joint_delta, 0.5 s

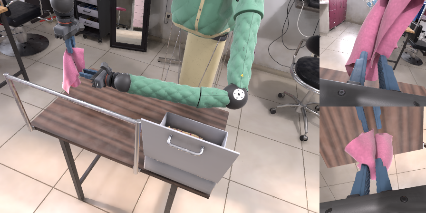R joints 79 47 -78 101 83 -95 -53, 799 -238 1083, 0 1 -100, 96 28 0, 11. L joints 47 25 -67 94 109 -16 -58, 793 -181 981, 28 -96 -9, -96 -28 0, 20. Torso joints 780. Camera 1330 587 1653, -62 -38 -69, -60 80 10

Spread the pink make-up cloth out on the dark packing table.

R500500500500500501500497 L501499499499502501499497 T501
